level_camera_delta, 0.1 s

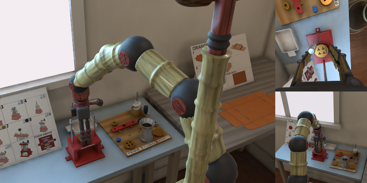R -211 1007 1156, 1 100 0, 34 -1 -94, 68. Camera 1118, 2 55 83, 100 -3 0

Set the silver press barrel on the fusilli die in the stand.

R500497500
